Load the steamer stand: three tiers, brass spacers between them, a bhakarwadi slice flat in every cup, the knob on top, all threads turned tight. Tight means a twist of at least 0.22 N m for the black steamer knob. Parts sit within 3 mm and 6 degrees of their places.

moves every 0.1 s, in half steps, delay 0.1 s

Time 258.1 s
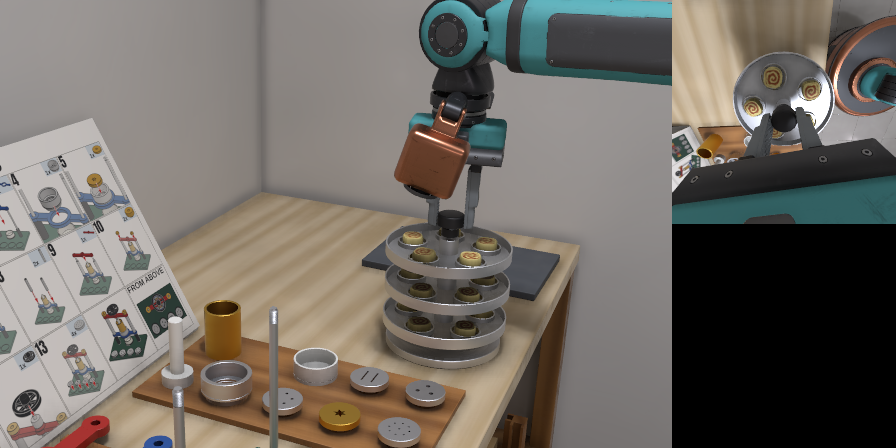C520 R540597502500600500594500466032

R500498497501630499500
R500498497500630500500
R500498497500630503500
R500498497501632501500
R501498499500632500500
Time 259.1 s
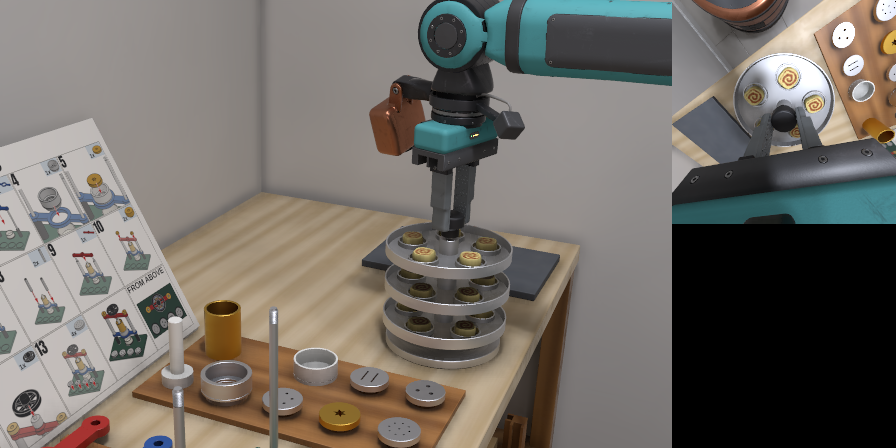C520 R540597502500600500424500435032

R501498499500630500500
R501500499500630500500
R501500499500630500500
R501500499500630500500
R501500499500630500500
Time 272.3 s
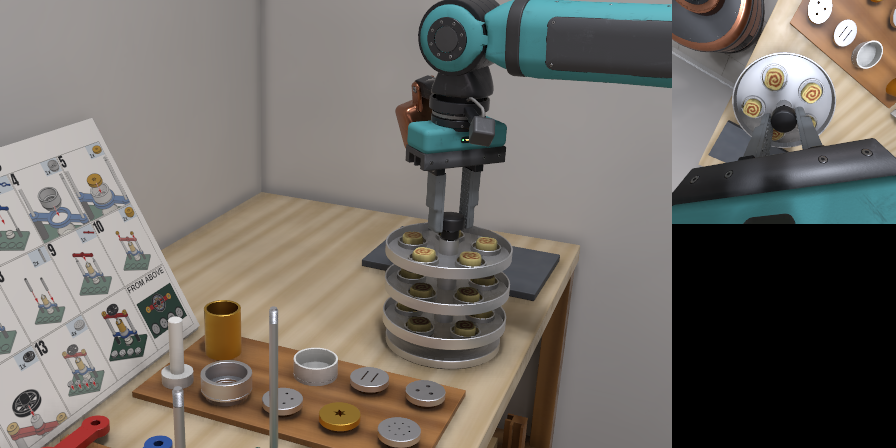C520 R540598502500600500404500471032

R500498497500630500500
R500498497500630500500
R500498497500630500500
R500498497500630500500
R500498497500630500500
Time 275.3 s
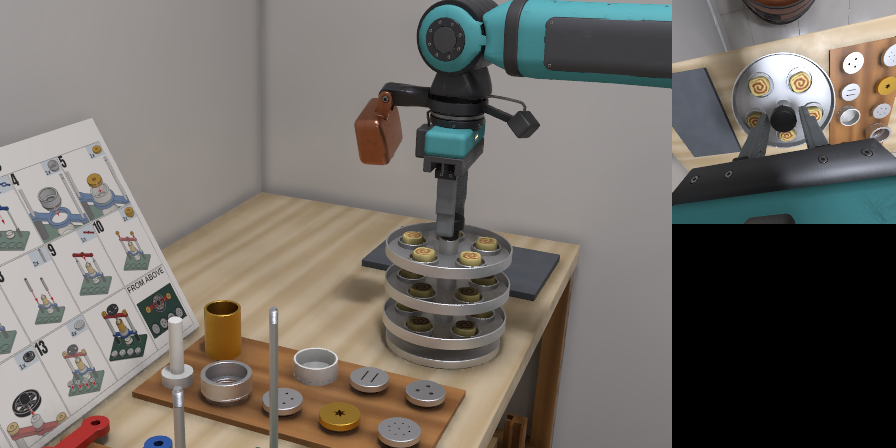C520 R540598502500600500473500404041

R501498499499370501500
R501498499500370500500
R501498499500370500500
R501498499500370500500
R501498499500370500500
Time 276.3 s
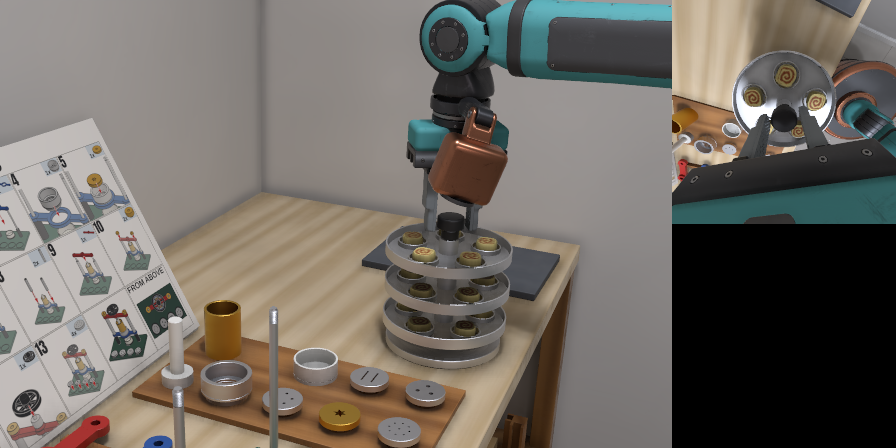C520 R540598501499600500597501523041

R501498499500448500494
hold
R501498499500498500494
hold
R501498499500504500494
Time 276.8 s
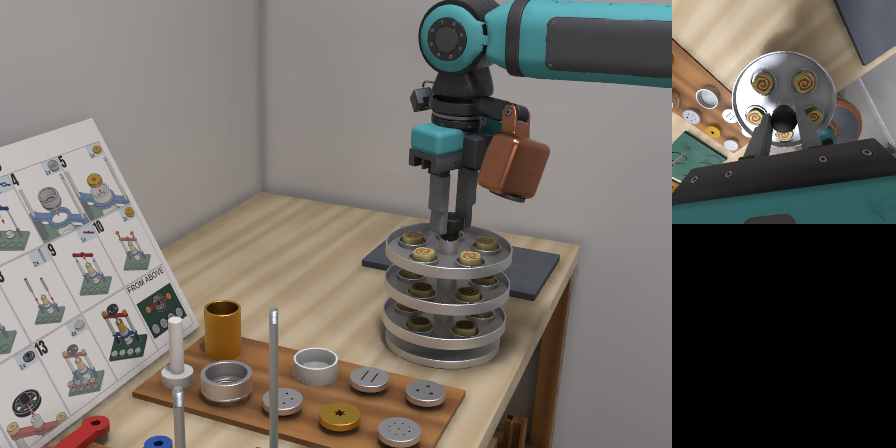C520 R540598502500600499578500562032

R501498499500534500500
R501498499500578500500
R501498499501614499500
R501498499501628499500
R501498499501632499500
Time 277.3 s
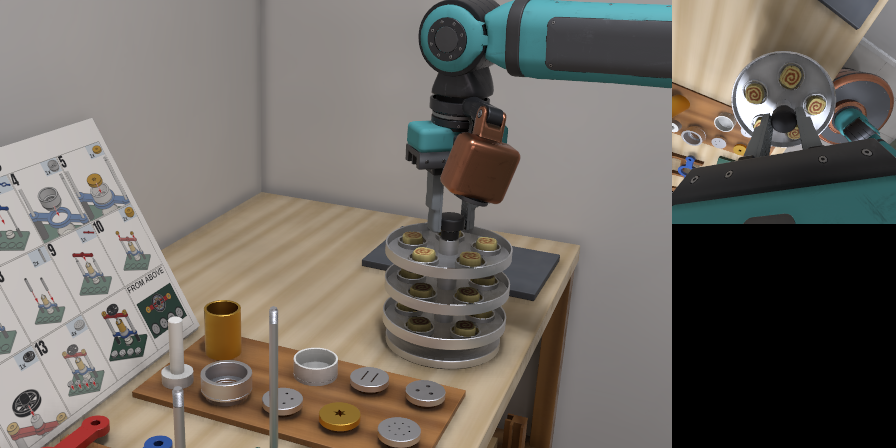C520 R540598502500600499599500516032

R501498499500632500500
R501498499500630500500
R501498499500630500500
R501498499500630500500
R501498499500632500500
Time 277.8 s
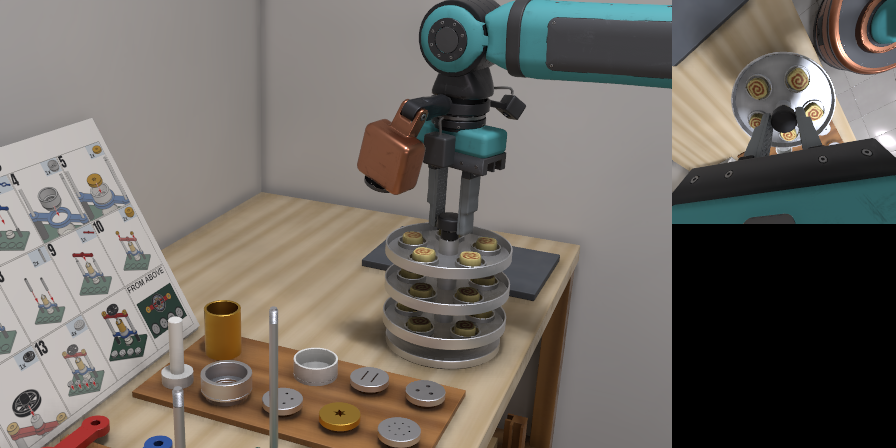C520 R540598502500600500564500423032

R501498499500632500500
R501498499500630500500
R501498499500630500500
R501498499500630500500
R501498499500632500500
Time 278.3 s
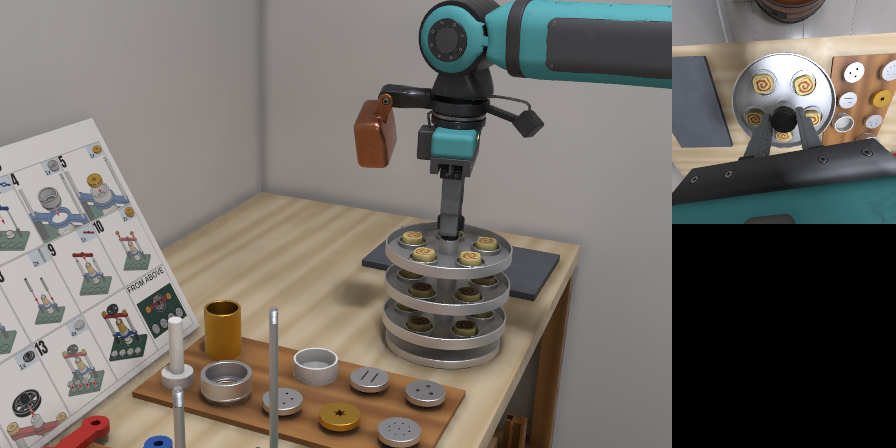C520 R540598502500600500465500406032

R501498499500632500500
R501498499500632500500
R501498499500630500500
R501498499500616500500
R500498497500596500500
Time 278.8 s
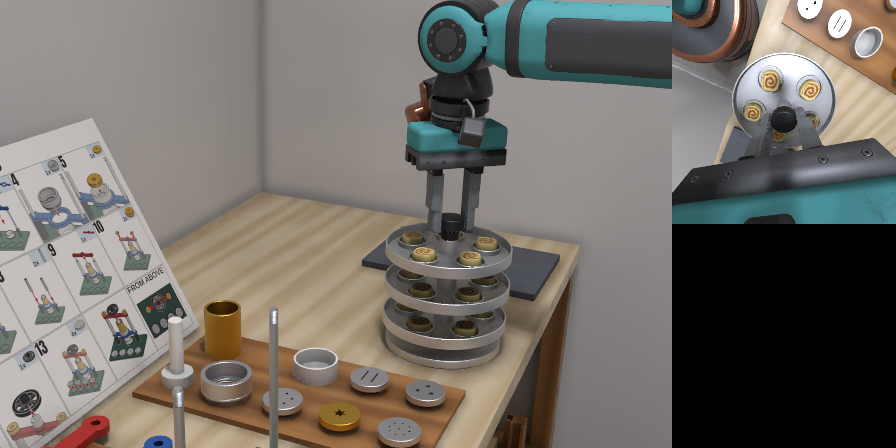C520 R540598502500600500402500483032

R500498497500580500500
R500498497500574500500
R501498499500572500500
R501498499500572500500
R501498499500572500500
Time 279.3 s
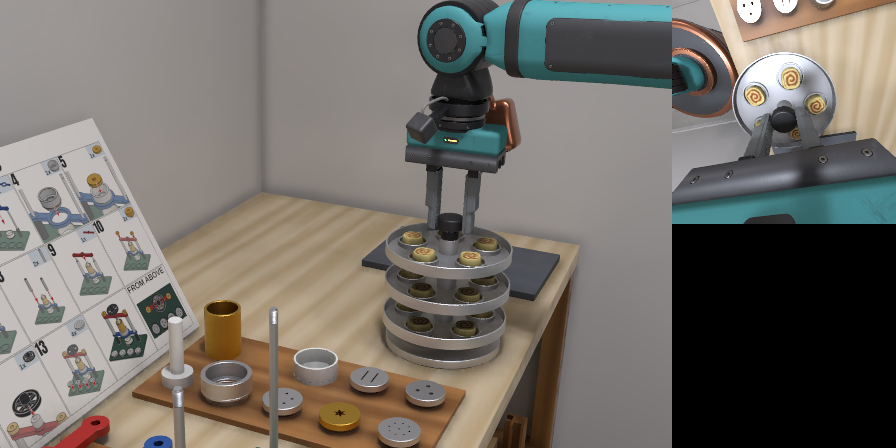C520 R540598502500600500411500545032

R501498499500572500500
R500498497500572500500
R500500497500574500500
R500500497500574500500
R500500497500574500500
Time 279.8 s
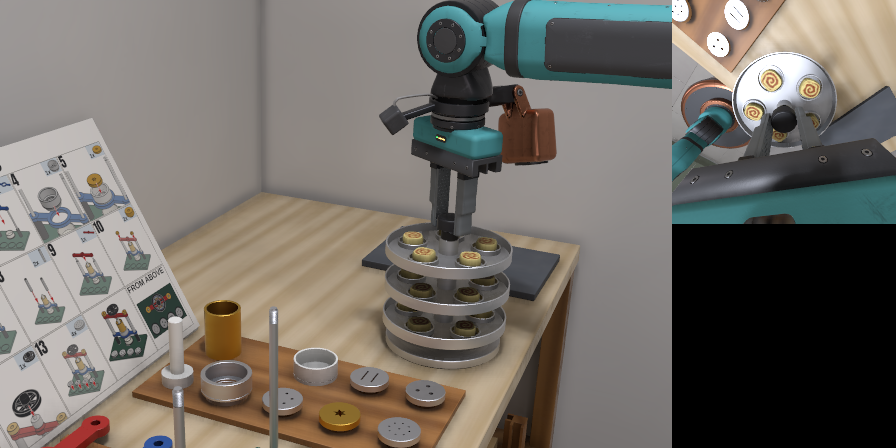C520 R540598502501600500455500589032

R501500499500556500500
hold
R503500497499512501500
hold
hold
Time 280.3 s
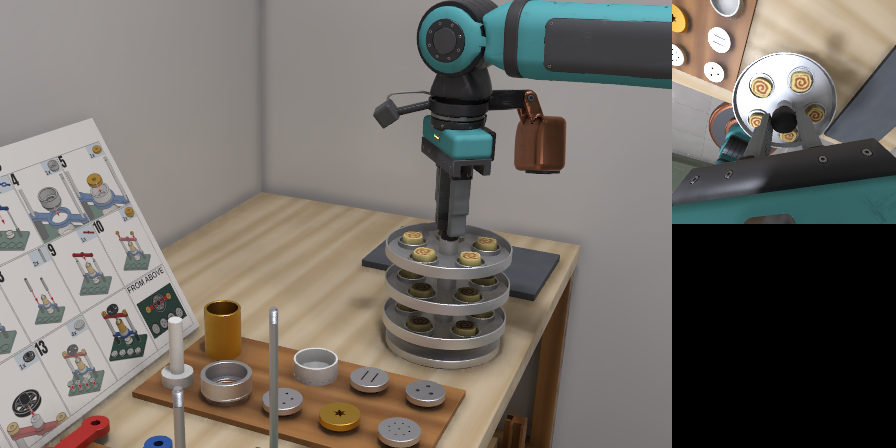C520 R540598502500600500477500597032

R503500497500548500500
R503500497500588500500
R503498497500584500500
R503498497500546500504
hold
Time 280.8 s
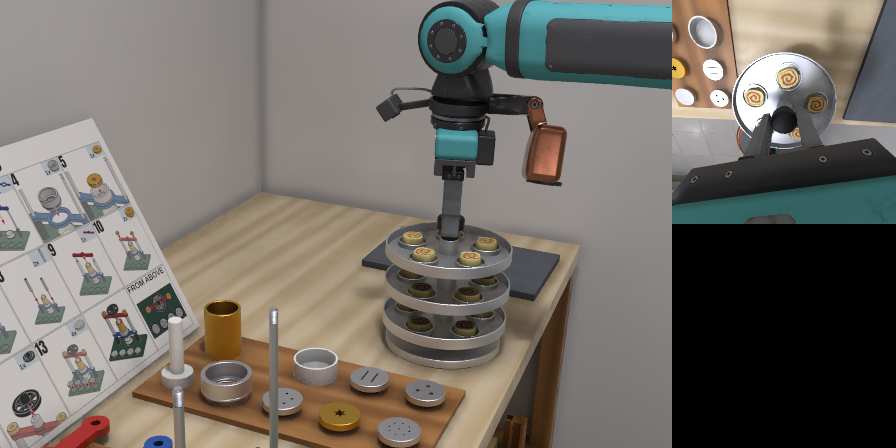C520 R540598502500600500518500598033

hold
hold
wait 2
R503498497500466500510
R503498497500428500509
R501498499500400500500
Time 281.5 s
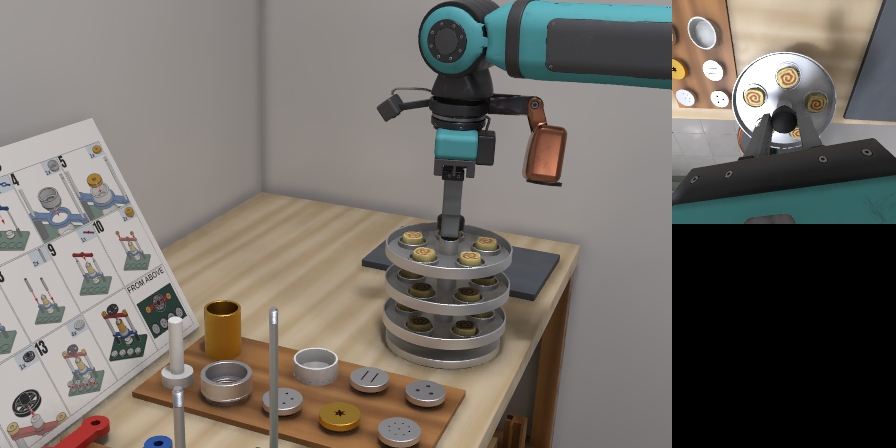C520 R540598502500600500509500600042

R501498499500396500500
R501498499500396500500
R503498497500402500492
R503498497500432500500
R501498499500468500492
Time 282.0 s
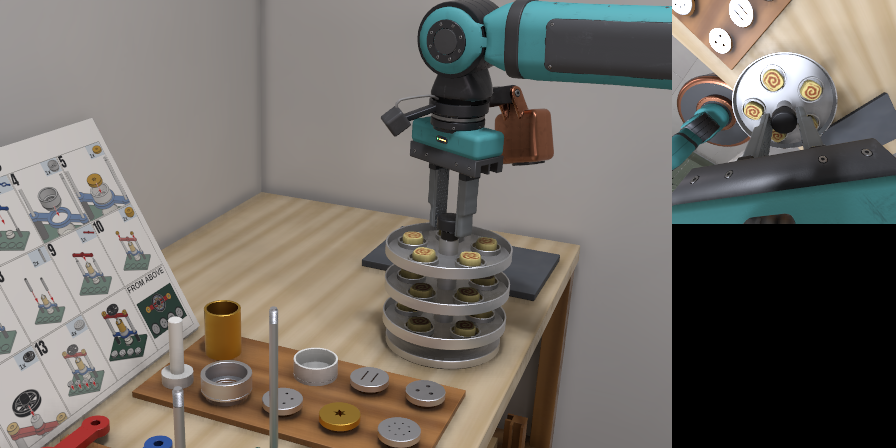C520 R540599502500600499435501576034

hold
R501498499501504501500
R501498499501530501500
R501498499500560500492
R501498499500582500500
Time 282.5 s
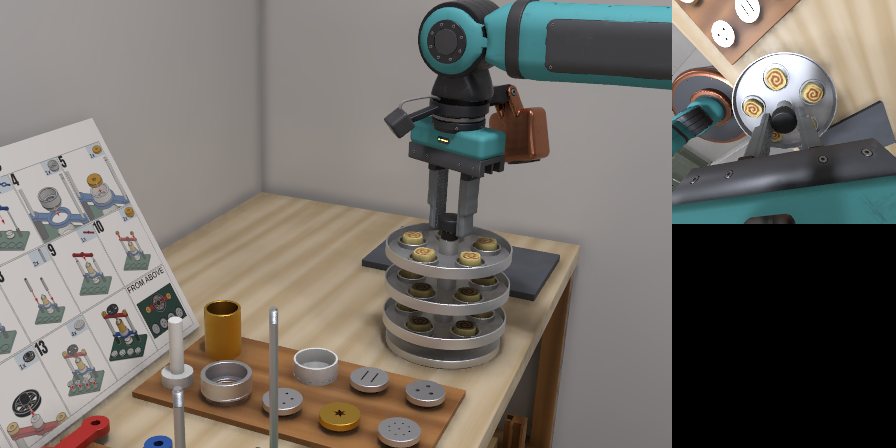C520 R540599502500600500441500581032

R501498499500584500500
R501498499500560500500
hold
R503498497500510500500
hold
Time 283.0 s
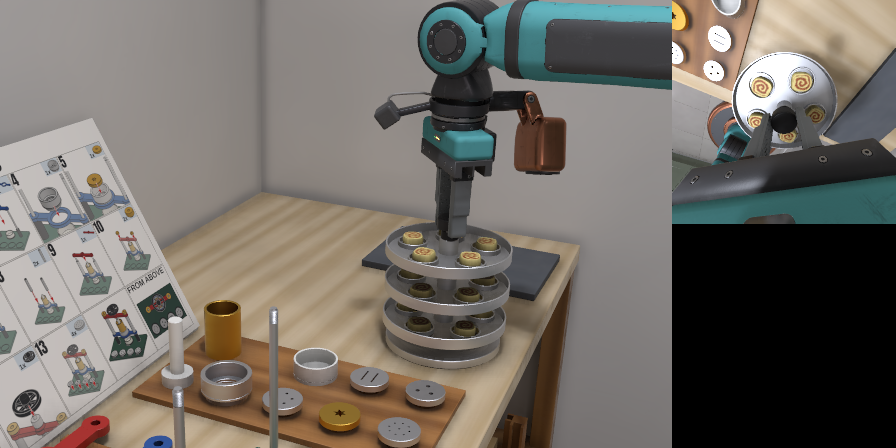C520 R540599502500600500475500597032

hold
R501498499500504500514
hold
hold
hold
R503494497
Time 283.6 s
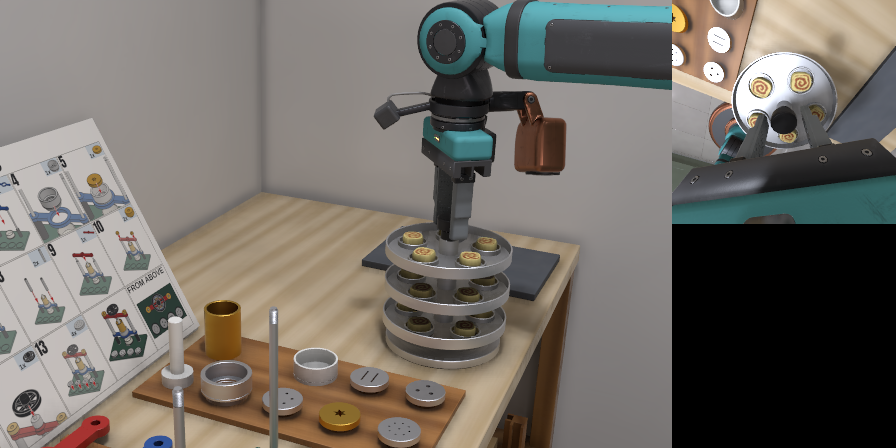C520 R540599502500600500477500597046

R503478497
R504456496
R513426491501502501500
R527406482
R553408463
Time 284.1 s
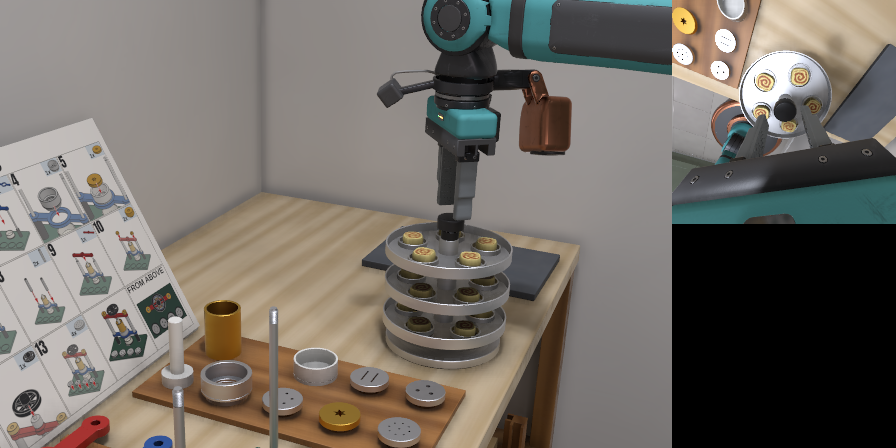C520 R541590501500600500478500597046

R572426449
R584444441
R580456445
R560468457
R541480471
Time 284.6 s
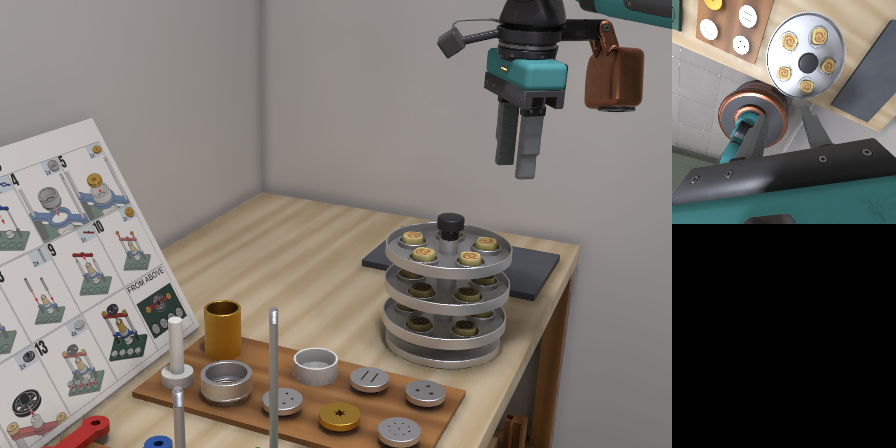C520 R557575490499600500478500598046

R521490484
R509496495
hold
hold
hold
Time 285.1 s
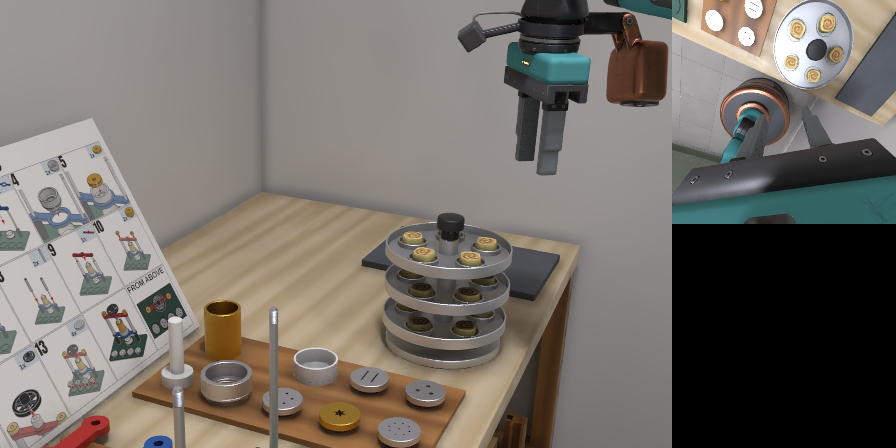C520 R560574487500600500478500598046

hold
hold
hold
hold
hold
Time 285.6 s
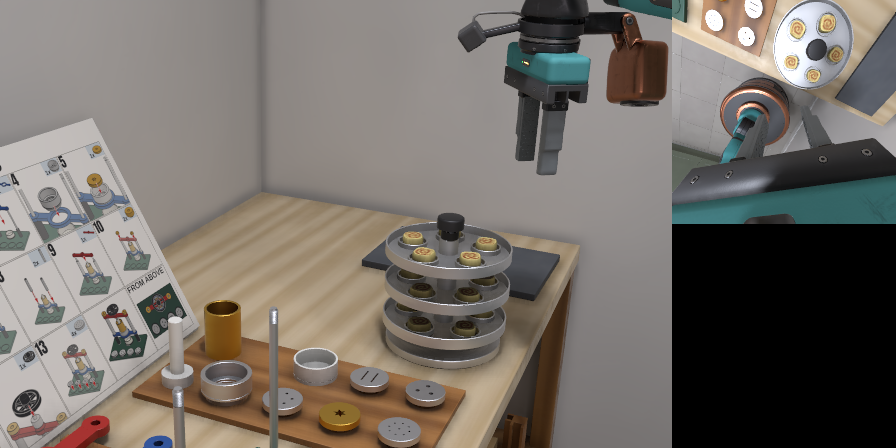C520 R560574487500600500478500598046

hold
hold
hold
hold
hold
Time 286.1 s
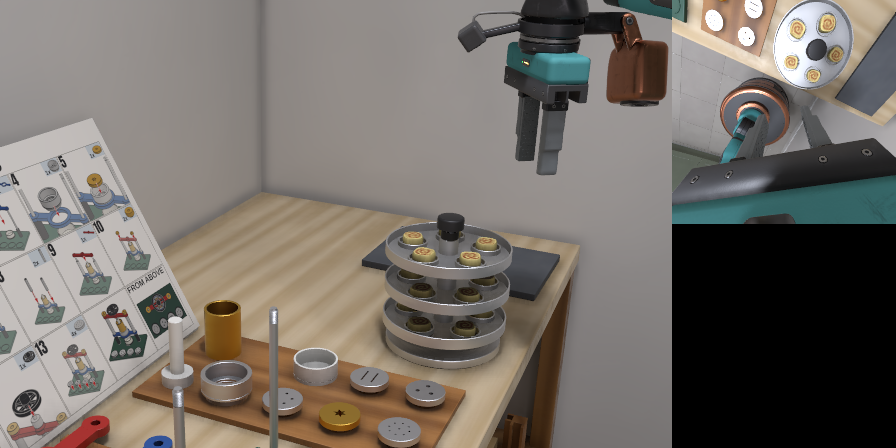C520 R560574487500600500478500598046

done
